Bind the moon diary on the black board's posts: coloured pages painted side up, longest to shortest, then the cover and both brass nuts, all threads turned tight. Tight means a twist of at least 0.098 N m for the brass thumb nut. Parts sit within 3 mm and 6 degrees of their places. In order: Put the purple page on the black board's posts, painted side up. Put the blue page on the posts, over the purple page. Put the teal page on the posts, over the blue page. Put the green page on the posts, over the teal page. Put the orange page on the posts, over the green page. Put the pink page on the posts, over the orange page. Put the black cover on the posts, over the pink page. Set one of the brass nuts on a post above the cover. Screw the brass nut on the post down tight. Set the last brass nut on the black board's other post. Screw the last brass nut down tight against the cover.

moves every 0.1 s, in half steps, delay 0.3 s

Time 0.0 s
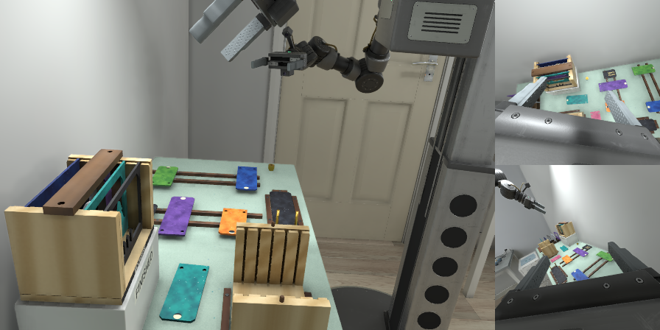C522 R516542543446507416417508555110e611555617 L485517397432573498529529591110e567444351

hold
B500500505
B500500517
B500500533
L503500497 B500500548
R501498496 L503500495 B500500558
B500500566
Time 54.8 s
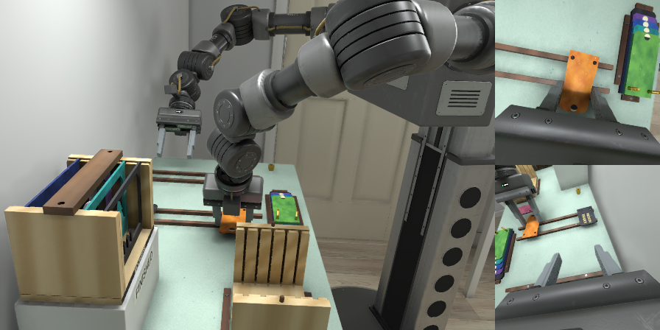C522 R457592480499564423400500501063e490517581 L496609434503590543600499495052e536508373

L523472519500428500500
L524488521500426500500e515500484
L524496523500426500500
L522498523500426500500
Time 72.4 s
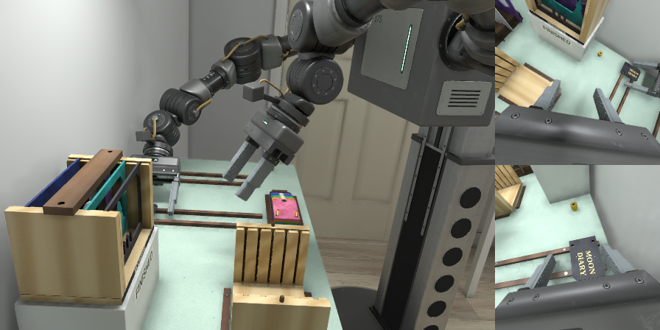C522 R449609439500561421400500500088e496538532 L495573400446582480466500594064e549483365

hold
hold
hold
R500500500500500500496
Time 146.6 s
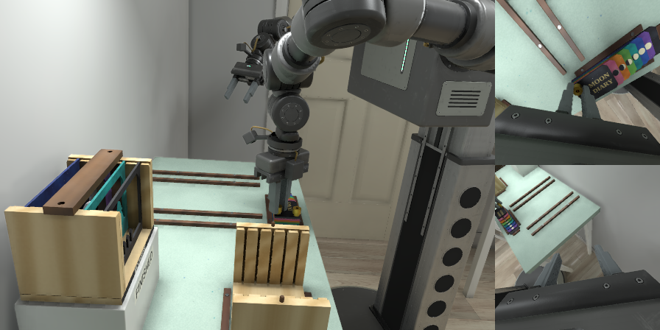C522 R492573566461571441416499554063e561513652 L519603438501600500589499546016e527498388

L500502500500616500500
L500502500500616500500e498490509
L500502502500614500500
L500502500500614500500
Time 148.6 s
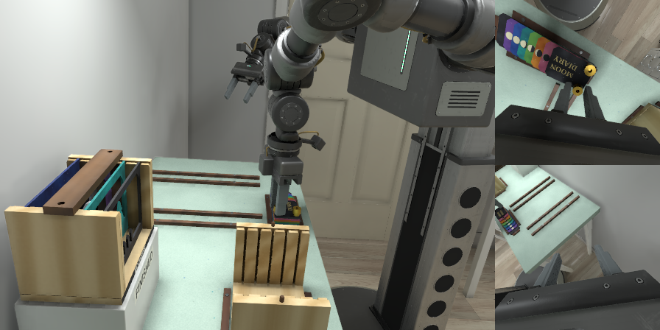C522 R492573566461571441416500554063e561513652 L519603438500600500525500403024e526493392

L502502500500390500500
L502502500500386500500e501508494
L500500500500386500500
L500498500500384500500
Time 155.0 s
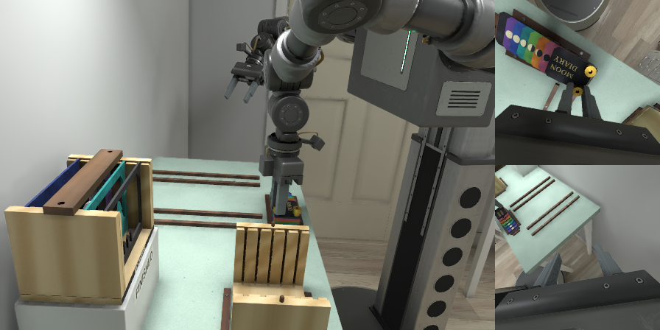C522 R492573566461571441416499554063e561513652 L519603438500600500526500403017e526494392

hold
hold
L500500500500496500500e500494500
L500500500500462500500e500498500
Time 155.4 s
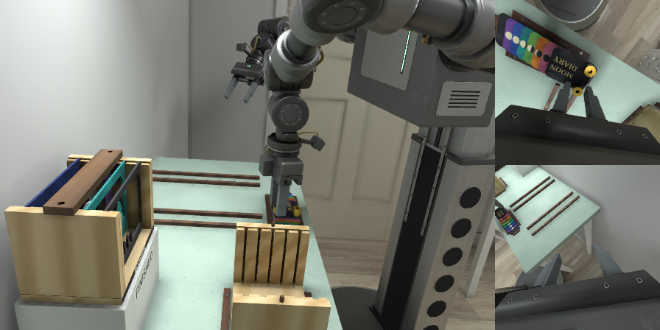C522 R492573566461571441416500554063e561513652 L519603438500600500526500403024e526494392

L500500500500418500500
L500500500500390500500
L500500498500386500500e502508493
L500500498500386500500
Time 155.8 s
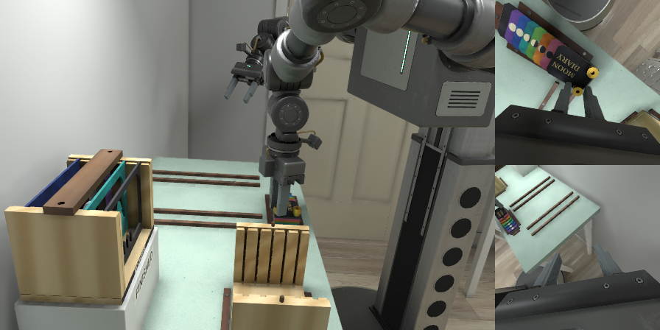C522 R492573566461571441416500554063e561513652 L519603438500600500553500415024e526494391

L500500500500384502500
L500500500500384500500
L500500500500386500500e501508496
L500500500500384500500
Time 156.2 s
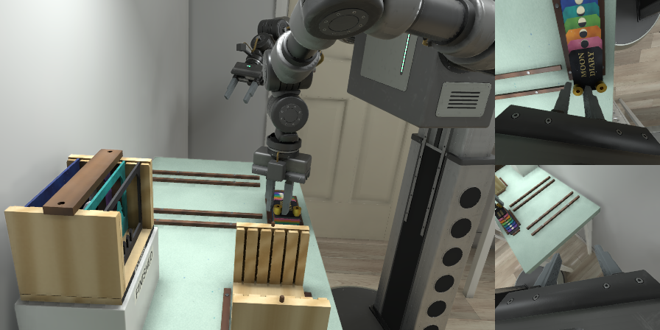C522 R492573566461571441416500554063e561514652 L519603438500600500599500483024e526497389

L502500500500384500500
L502500500500386500500e501508496
L500500500500384500500
L500500500500384500500
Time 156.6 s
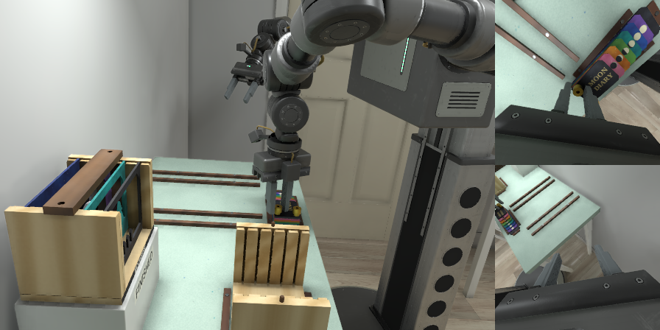C522 R492573566461571441416500554063e561514652 L519603438500600500578500562024e527499388

L500500500500384500500
L500500500500386500500e500506500
L500500498498386500500
L500498500500384500500
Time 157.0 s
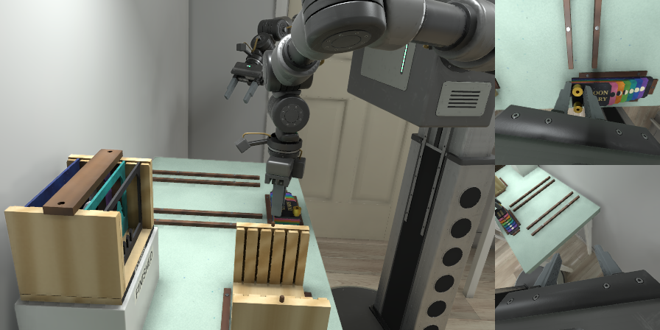C522 R492573566461571441416500554063e561513652 L519603438500600501505499600024e527501387

L500500502500384500500
L502500500500384500500e500506500
L500500500500384500500
L500498500500384500500
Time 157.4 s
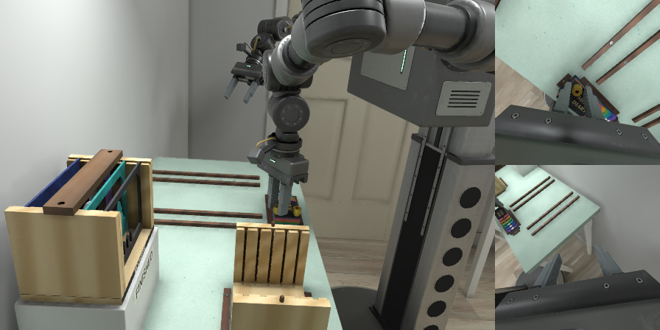C522 R492573566461571441416500554063e561513652 L519603438500600500429500571024e527503386

L500500500500386500500
L500500500500386500500e501506496
L500500500500384500500
L500500500500384500500
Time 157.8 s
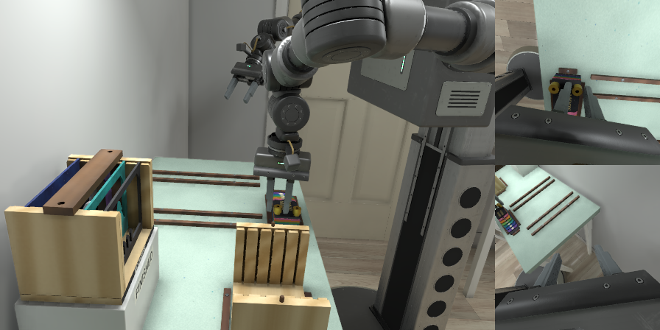C522 R492573566461571441416500554063e561513652 L519603438500600500400500494024e527505385

L502500500500384500500e501508498
L500500500500384500500
L500500498500388500485
L500500498500424500500
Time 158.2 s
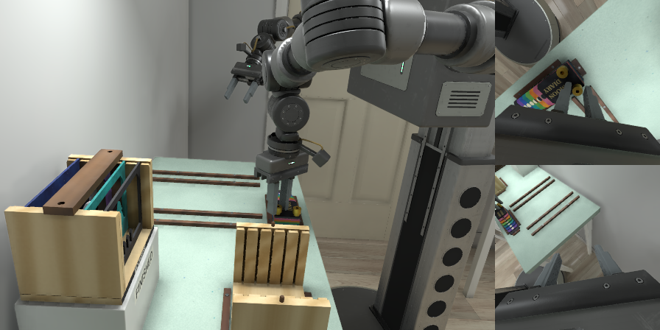C522 R492573566461571441416500554063e561513652 L519603438500600500439500421024e528507385

L500500500500468500500
hold
hold
hold
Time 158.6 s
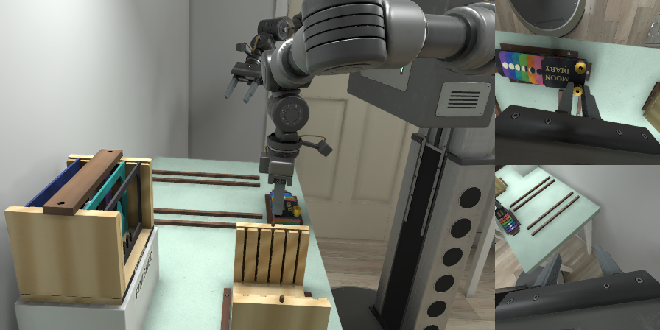C522 R492573566461571441416499554063e561513652 L519603438500600500490500401016e528509384

L500500500500548500500e499492502
L500502500500594500500
L500502500500614500500
L500502500500616500500e497486505
L500502500500618500500
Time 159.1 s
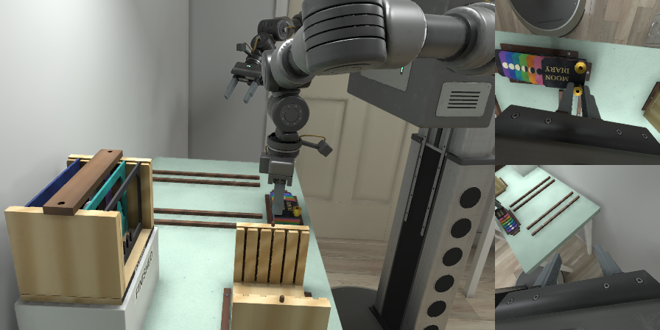C522 R492573566461571441416499554063e561513652 L519603438500600500468500405016e528507384

L500502500500618500500
L500502500500614500500
L500502500500616500500e498488507
L500502500500616500500
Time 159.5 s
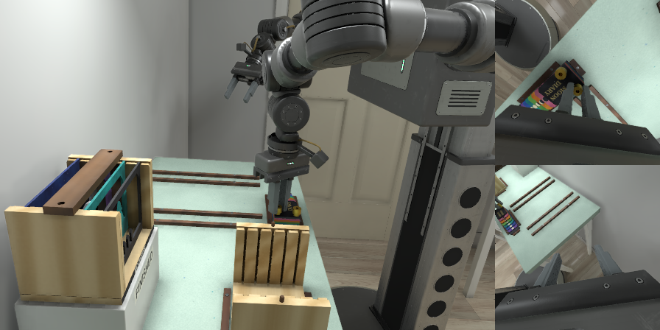C522 R492573566461571441416499554063e560513652 L519603438500600500408500462016e528505385

L500502500500616500500
L500502500500616500500
L500502500500616500500
L500502500500614500500e497490511
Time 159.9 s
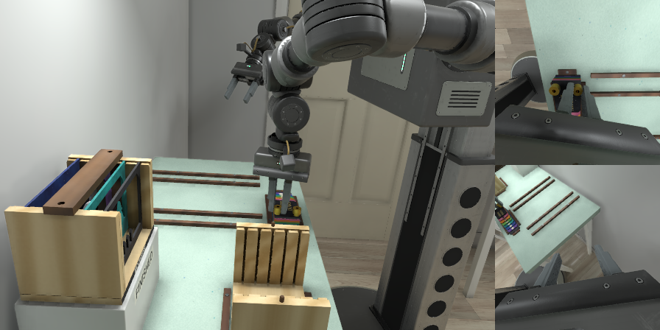C522 R492573566461570441416500554063e561513652 L519603438500600500410500544016e527503386

L498502500500616500500
L498502500500616500500
L498502500500614502500e498488507
L498502500500606502500
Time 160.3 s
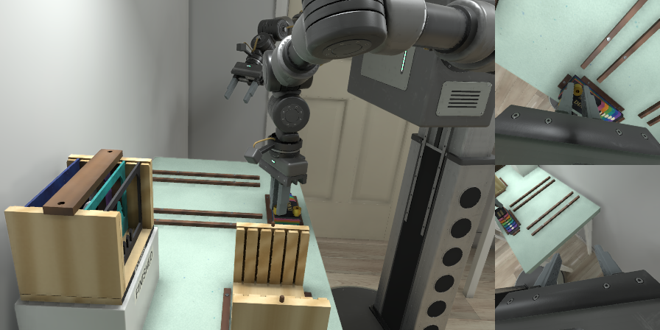C522 R492573566461571441416499554063e561513652 L519603438500600500474500596016e527501387

L498502500500596500500
L498502500500580500500
L498502500500566502500
L498502500500560502500
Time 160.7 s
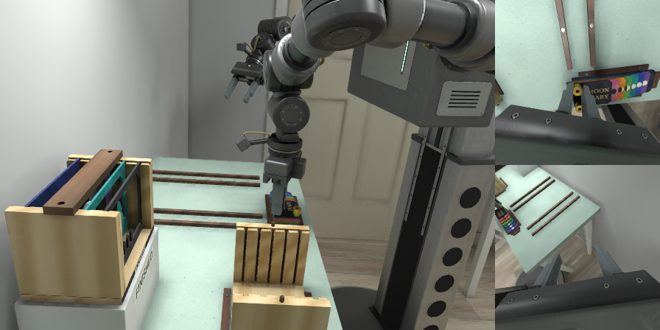C522 R492573566461570441416499554063e561513652 L520603438500600500551500586016e527499388

L498500500500560500500
L498502500500558500500e498490507
L498502500500558502500
L500500500500558502500
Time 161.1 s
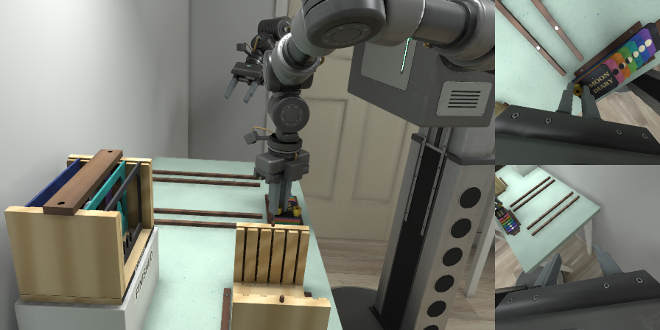C522 R492573566461571441416499554063e561513652 L519603438500600500586500551016e527499388

L498500500500558500500
L498502500500560500500
L500502500500560500500
L500502500500558502500
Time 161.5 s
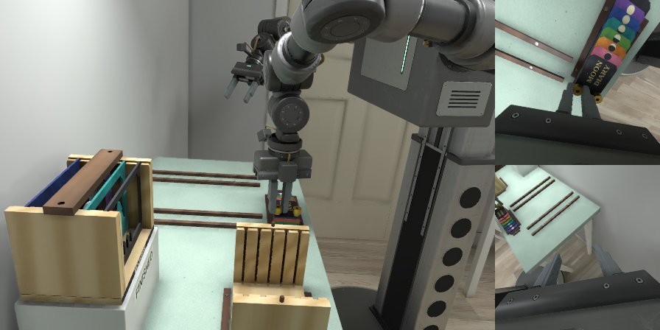C522 R492573566461571441416499554063e561513652 L519603438500600500599500511016e526497389

L500502500500558500500e498492507
L500502500500560500500
L500502502500560500500e500506498
L500500502500558500500e502518491
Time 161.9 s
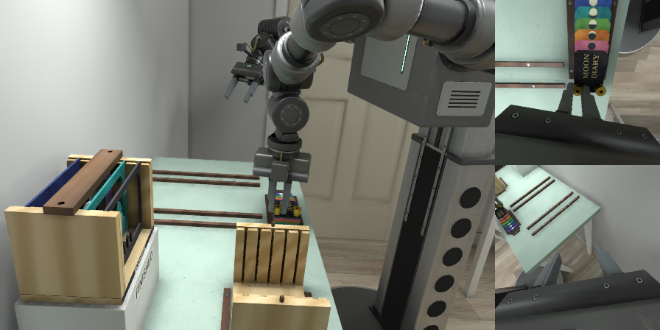C522 R492573566461571441416499554063e561513652 L519603438500600500595500468016e526496390

L500502500500560500500
L500502500500560500500
L500502500500558500500
L500502500500558500500
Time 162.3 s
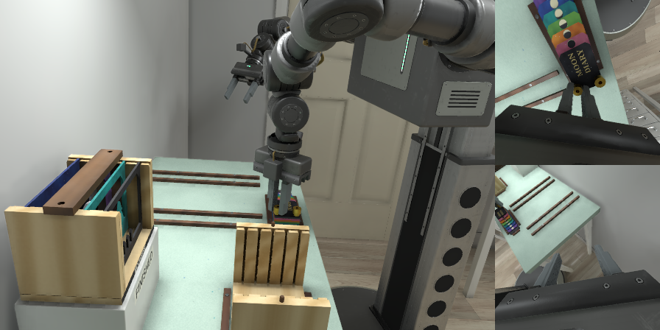C522 R492573566461571441416500554063e561513652 L519603438500600500572500431016e526498389

L500502500500556500500
L500500500500534500500
L500500500500512500500
hold
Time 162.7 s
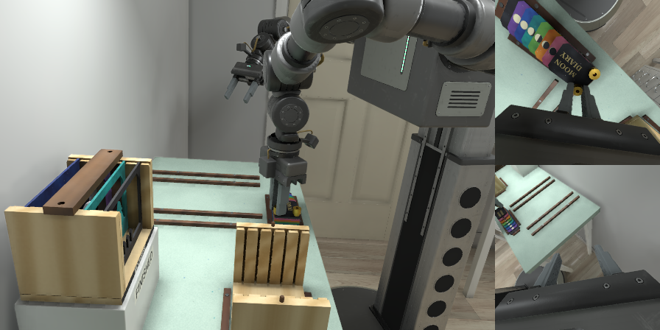C522 R492573566461571441416499554063e561513652 L519603438500600500536500407016e526497389

hold
L500500500500500500510
L500500500500500500508
hold
hold
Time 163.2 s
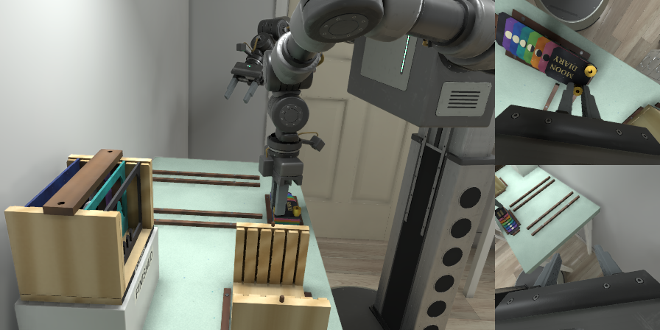C522 R492573566461571441416500554063e561513652 L519603438500600500526500403016e526497390

L500500500500474500500
L500500500500428500500e500500500
L502500500500394500500
L502500500500384500500
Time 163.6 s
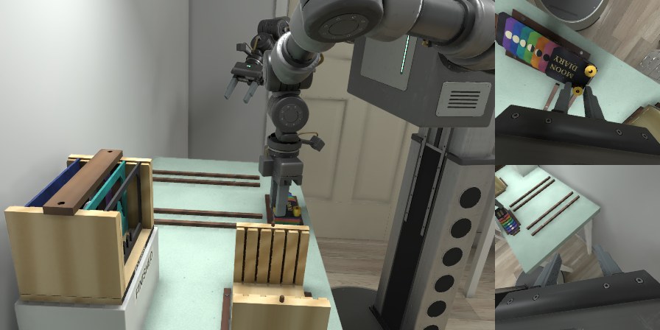C522 R492573566461571441416500554063e561513652 L519603438500600500533500405024e526497389

L500500500500382500500
L500500498500380500500
L500500498500380500500e501508498
L500500500500380500500
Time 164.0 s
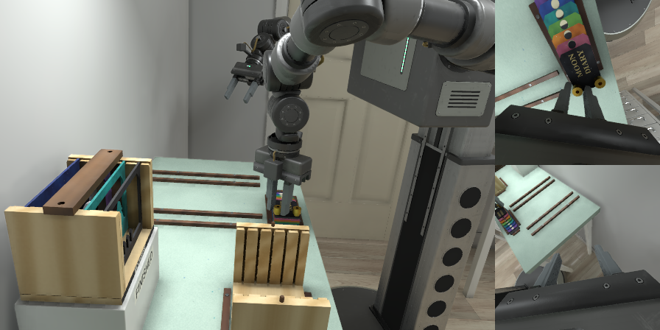C522 R492573566461571441416500554063e561513652 L519603438500600500591500458024e526499388

L500500502500382500500
L500500500500382500500
L500500498498382500500e501510496
L500500500500382500500
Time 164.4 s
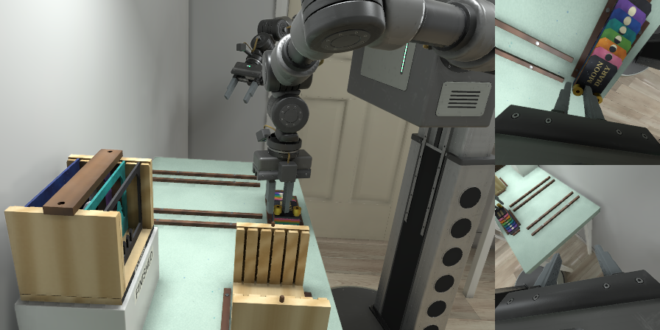C522 R492573566461571441416500554063e561513652 L519603438500600500590499543024e527501387

L502500500500382500500e501508498
L500500500500380500500
L500500500498380500500
L500500500498382500500e499506502
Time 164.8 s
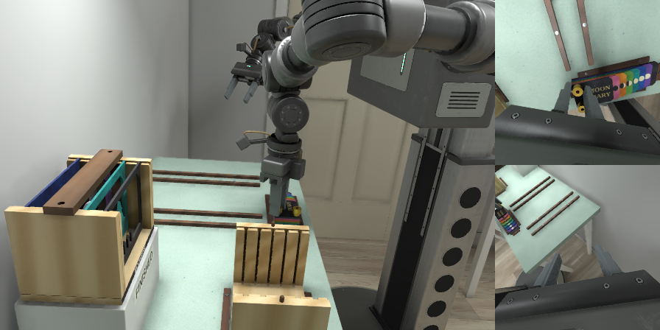C522 R492573566461571441416500554063e561514652 L519603438500600500525499597024e527504385

L500500500500382500500
L500500500500380500500
L502500500500380500500e501506496
L500500500500382500500
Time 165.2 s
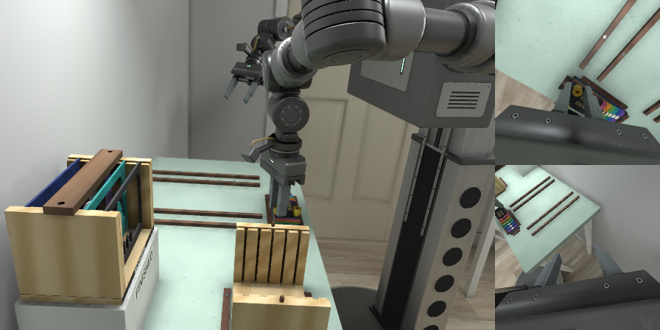C522 R492573566461571441416500554063e561514652 L519603438500600500443500582024e528505385

L500500500500406500486
L500500500500454500500
L500498500500488500500
hold
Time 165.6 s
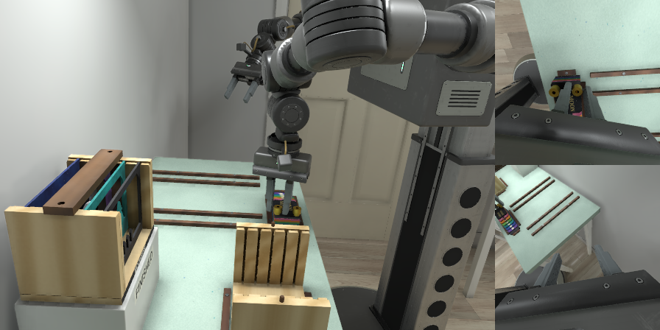C522 R492573566461571441416499554063e561513652 L519603438500600500401500515023e528507384

hold
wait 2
L500500500500524500500
L500500500500550500500
L500500500500560500500
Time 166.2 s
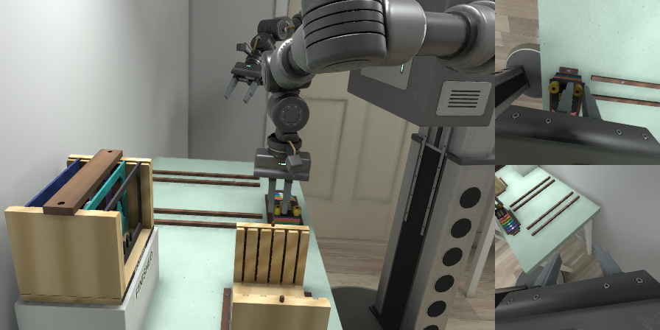C522 R492573566461571441416500554063e561513652 L519603438500600500400500509017e528507384

L500500500500560502500
L500500500500560502500e499490504
L500500500500560500500
L500500500500560500500
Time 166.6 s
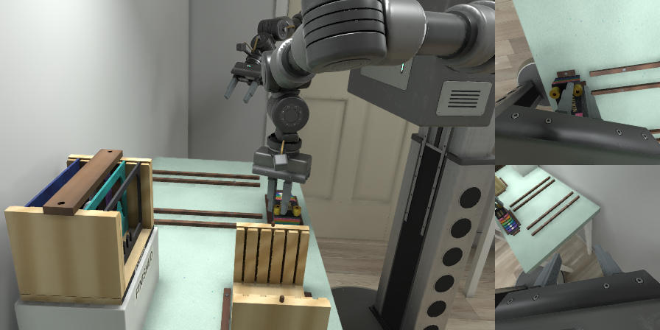C522 R492573566461571441416499554063e561513652 L519603438500600500412500547017e528507384

L500500500500560500500
L500500500500560500500
L500500500500560500500
L500500500500560500500
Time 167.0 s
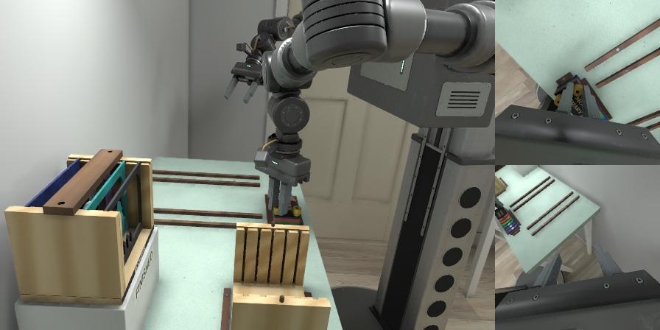C522 R492573566461571441416500554063e561513652 L519603438500600500441500581017e528506385

L500500500500560500500e498490507
L500500500500560500500
L500500500500560500500
L500500500500560500500
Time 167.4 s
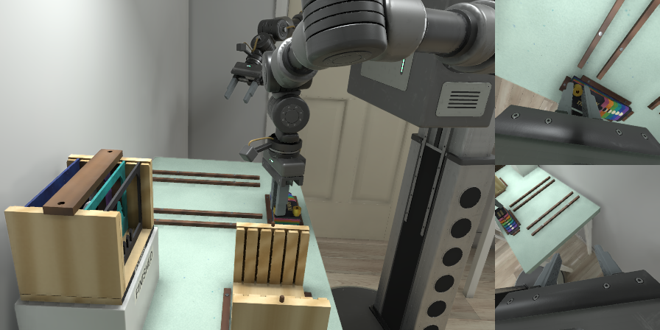C522 R492573566461571441416500554063e561513652 L519603438500600500481500598017e527505385

L500500500500562500500
L500500500500560500500
L500500500500558500500
L500500500500544500500
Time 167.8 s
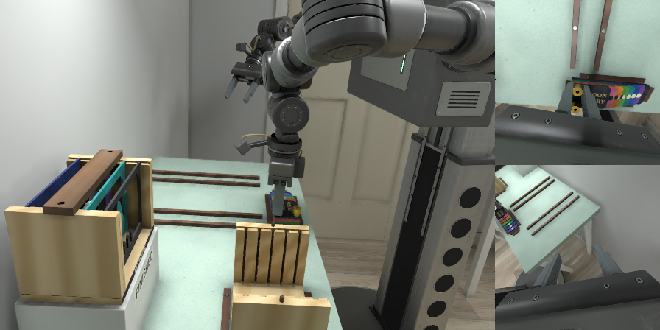C522 R492573566461571441416500554063e561513652 L519603438500600500525500597017e527504386

L500500500500530500500e499490502
L500500500500522500500
L500500500500520500500
L500500500500520500500
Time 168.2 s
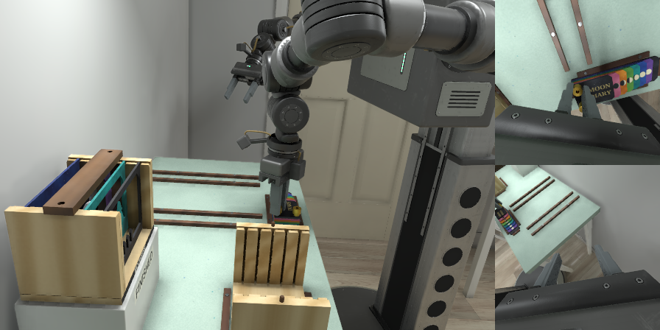C522 R492573566461571441416499554063e561513652 L519603438500600500555500583017e527503386

L500500500500520500500
L500500500500498500500
hold
hold
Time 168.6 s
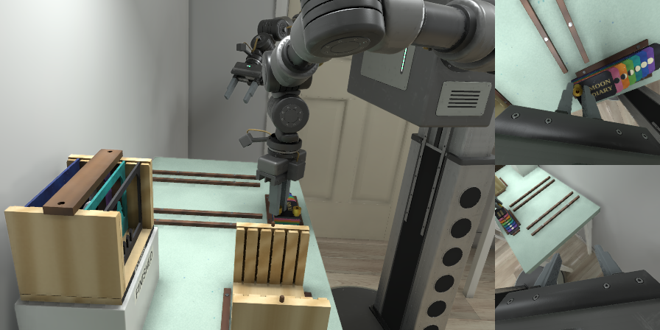C522 R492573566461571441416500554063e561513652 L519603438500600500567500575017e527502387

hold
hold
L500500500500516500500
L500500500500534500500
L500500500500542500500
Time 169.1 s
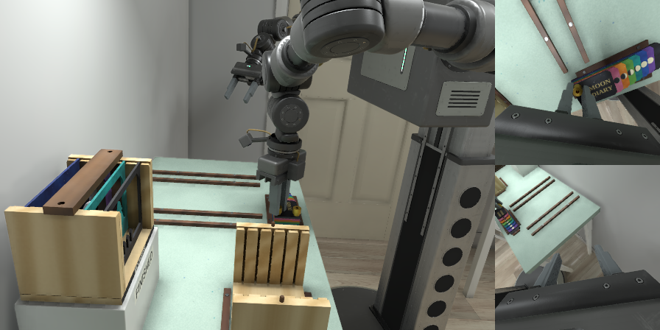C522 R492573566461571441416499554063e561513652 L519603438500600500563500577017e527502387

L500500500500540500500
L500500500500526500500
hold
hold
